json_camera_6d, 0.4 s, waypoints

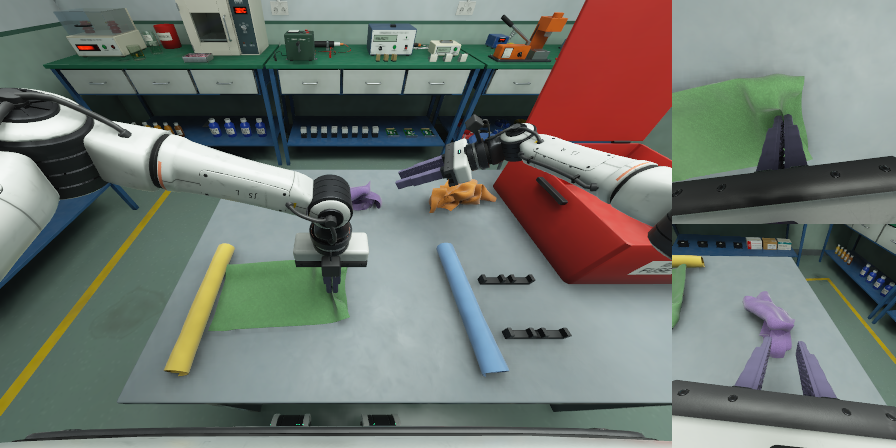R 189 -128 635, -77 17 62, 34 -70 63, 39. L -8 142 513, 0 67 74, 100 0 0, 3. Base. Head 0 48. Camera 1298, 0 -67 -74
{"right": {"position": [0.189, -0.128, 0.635], "rotation": [-0.538, -0.694, -0.479, 0.344, -0.699, 0.626], "gripper": 0.039}, "left": {"position": [-0.008, 0.142, 0.513], "rotation": [0.001, -0.742, 0.671, 1.000, 0.001, -0.001], "gripper": 0.003}, "base": [0.000, 0.000, 0.000], "head": [-0.002, 0.839]}

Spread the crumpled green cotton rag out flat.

{"right": {"position": [0.188, -0.128, 0.635], "rotation": [-0.538, -0.694, -0.479, 0.345, -0.700, 0.626], "gripper": 0.039}, "left": {"position": [-0.013, 0.128, 0.497], "rotation": [0.001, -0.742, 0.670, 1.000, 0.001, 0.000], "gripper": 0.005}, "base": [0.000, 0.000, 0.000], "head": [-0.003, 0.839]}
